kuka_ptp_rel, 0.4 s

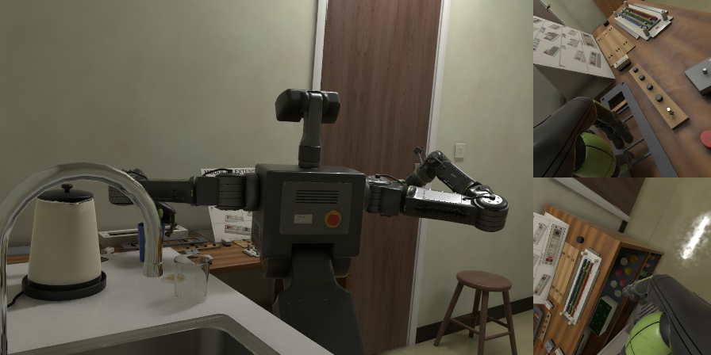R joints 97 126 -73 129 -46 79 -94, 238 -332 243, 14 95 -29, 50 -32 -81, 96, tips 15 -12 123, 21 106 124, 4 106 125, -13 107 122, -28 104 102. L joints 79 68 -83 77 122 -71 -70, 484 375 52, 0 -1 -100, -31 95 -1, 8, tips 15 -35 125, 23 -58 125, 6 -59 125, -10 -40 66, -21 -39 60. Torso joints 349. Base. Camera -1381 457 534, 96 -23 -14, -22 -97 6

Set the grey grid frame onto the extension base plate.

L: PTP_REL {A1 -0.07, A2 -0.28, A3 0.03, A4 -0.17, A5 -0.07, A6 0.10, A7 0.07}
L: GRIP(7.7)
